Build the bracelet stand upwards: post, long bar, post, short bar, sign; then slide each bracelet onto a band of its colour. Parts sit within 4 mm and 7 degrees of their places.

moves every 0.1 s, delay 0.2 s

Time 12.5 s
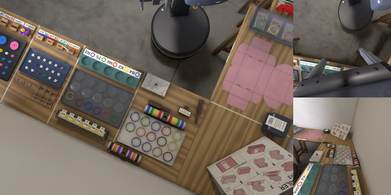C586 R509705380499600500600501509110e568609428

hold
B502499498
B507495494
B514490489
B522484484
B528479478
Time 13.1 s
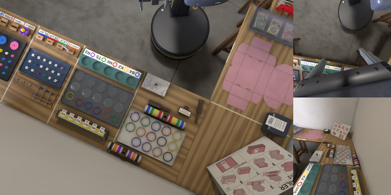C586 R506705379499600500600501507110e565609426

B534475473
B539472469
B544468465
B548464461
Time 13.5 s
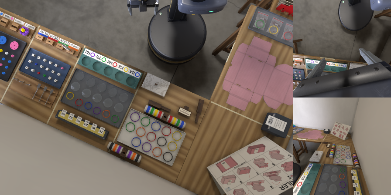C586 R491705370499600500600501499110e554609412

B551461459
B554459456
B555458455
B555458455
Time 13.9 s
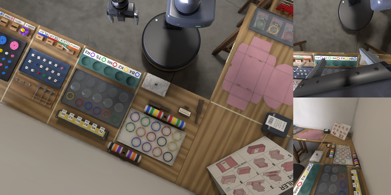C586 R462705357499600500599501485110e533609393

B555459456
B554459457
B552460458
B549463461
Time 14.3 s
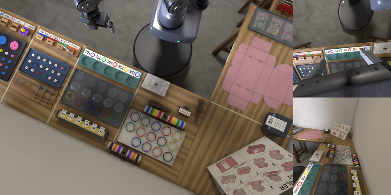C586 R436705350499600500596501473110e508609375

B546467463
B542470466
B536473471
B530477476
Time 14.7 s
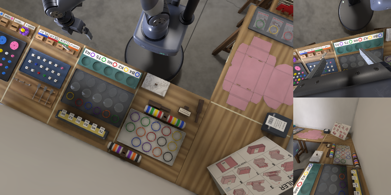C586 R411705346500600500593500463110e486609363

B524483481
B517488486
B510493492
hold
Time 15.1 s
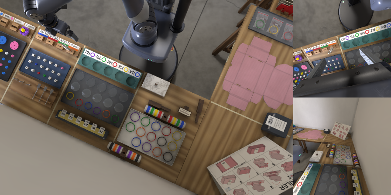C586 R398705345500600500590500457110e473609357

hold
hold
hold
R500500500
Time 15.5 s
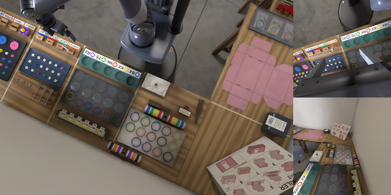C586 R397705346499600500590501457110e472609357

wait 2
R511502494501500499460
R523504487503499499460
R538506480504499498460
R550508474505499497460
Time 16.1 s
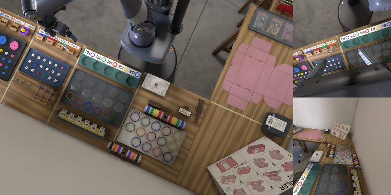C586 R404706342501600503590501457092e475608356

R556509470506499497460
R557510469506498497465
R558511469506498496500
R559511469506498496500
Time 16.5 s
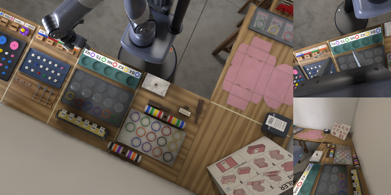C586 R424710330504599511591501459060e485607356

R558510470505499497500
R559510470505499497500
R559511469505498496500
R558510470505498496500
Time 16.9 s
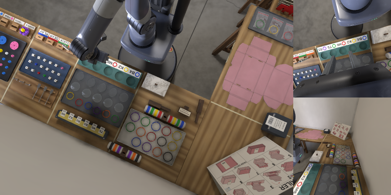C586 R450715316508598520592501461043e489606355

R559510471505499497500
R560510471505499497500
R559510471505499497500
R559510470505499497500
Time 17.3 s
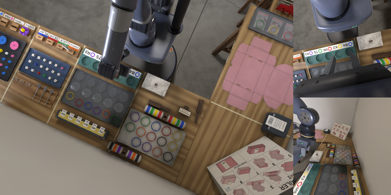C586 R475719303511595528593500464043e489607346

R559510471505499497500
R560510471505499497500
R560511472505499498500
R561511471505499498500
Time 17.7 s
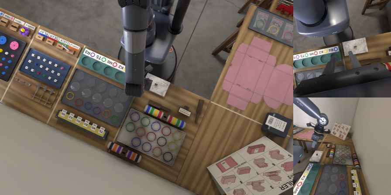C586 R501724290512592536594501466043e494611330

R560510472504499498500
R560510471504499498500
R560511471504499498500
R560511472504499498500
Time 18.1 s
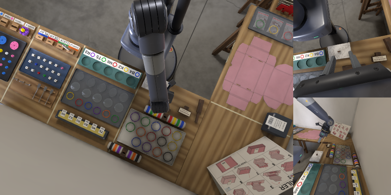C586 R527728278513589543595502468043e505620314

R561511472504499497500
R561511472504499497500
R560511473504499498500
R561511473504499498500
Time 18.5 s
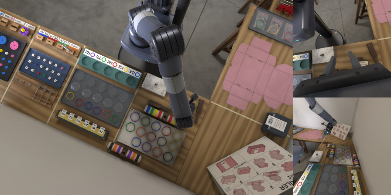C586 R557733264514585550596502470043e519633300

R558511474503500498500
R555511476503500497500
R542508482
R528505489501500498500
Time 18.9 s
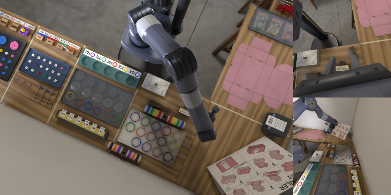C586 R578738254515583554596501472043e533654290

R514502494
hold
hold
hold
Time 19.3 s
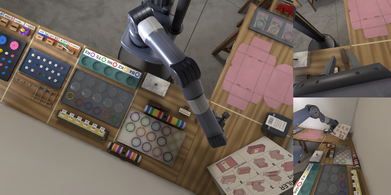C586 R586739251516582555596500472043e537663288

hold
hold
R499498501
hold
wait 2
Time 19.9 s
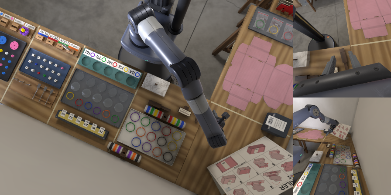C586 R586739251516582555596500472043e537662288

R498507500501500500500
R496517498502500500500
R494529496503500499500
R494537495504500498500
R493542496504500499500
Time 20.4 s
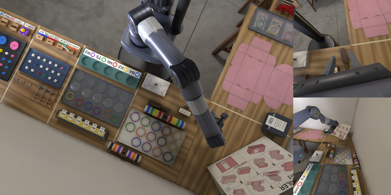C586 R585744250516581557596501472043e537668285

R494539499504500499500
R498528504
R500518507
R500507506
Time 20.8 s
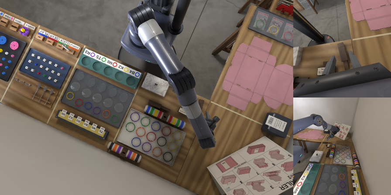C586 R583762249518577562596500472043e537682281

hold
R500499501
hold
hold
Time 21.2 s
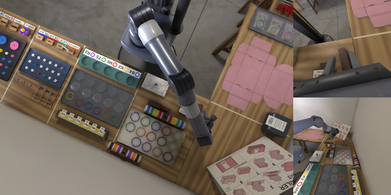C586 R583765250518577562596500472043e537682281

R497496493497499500500
R495493485494499501500
R493491477491499502500
R492493474490499503500
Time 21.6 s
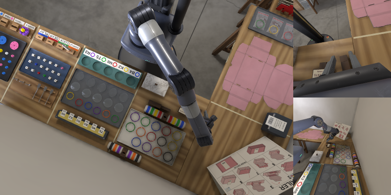C586 R582764248517579559596500473043e536682281

R494500483492500503500
R498507495495500501500
R500506500497500500500
hold
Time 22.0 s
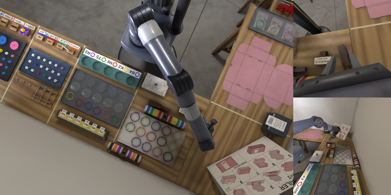C586 R580763239514586549596500473043e536682281

R499499501
hold
R499500502
R500507503
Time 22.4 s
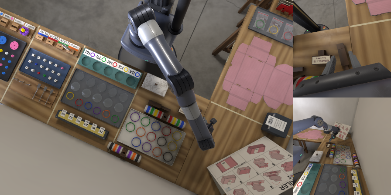C586 R580764239514587548596500473043e536682281

R500515505
R501518507
R501516508
R501513509
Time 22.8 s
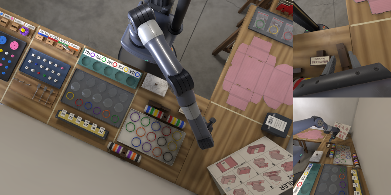C586 R580769241514586548596500473043e537684281

R501510508
R501505505
R500501502
hold
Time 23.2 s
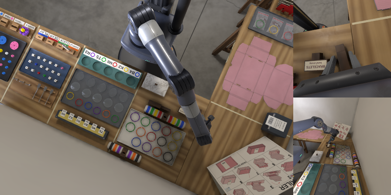C586 R581774243514586548596500473043e537684281

R499499501500500501460
R499499501500500501460
R500499501500500500460
R500499501499500499467
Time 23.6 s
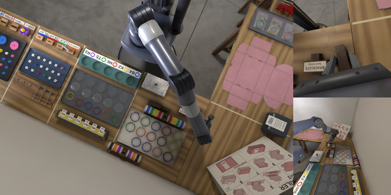C586 R581774243513587548596501473033e538684281

hold
R499499501500500500500
hold
hold
